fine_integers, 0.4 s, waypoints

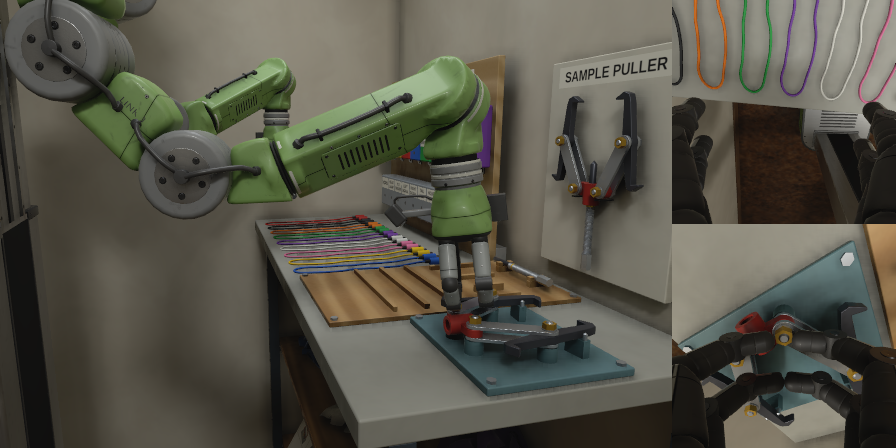R 494 -309 44, 12 -8 -99, 54 84 0, 12, tips 19 -14 131, 18 14 131, -18 7 129, -18 -8 129. L 393 355 119, 0 0 -100, 0 -100 0, 126, tips 18 74 147, 18 -74 147, -18 -74 147, -18 74 147. Base. Camera 153 -828 259, 30 94 -18, 95 -31 -1
49437,-30897,4361,8476,28814,-667,1224,1853,-1412,13114,1842,1412,13148,-1842,747,12915,-1842,-802,12886,39337,35493,11888,-31408,2,29,12610,1842,7400,14657,1842,-7408,14653,-1842,-7409,14653,-1842,7407,14654,0,0,0

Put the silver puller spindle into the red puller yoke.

50587,-29599,6513,4530,29401,-820,2239,1853,-1902,13013,1842,1891,13047,-1842,1811,13031,-1842,-1747,13010,39305,35511,11890,-31408,1,24,12610,1842,7400,14657,1842,-7408,14653,-1842,-7409,14653,-1842,7407,14654,3,2,2
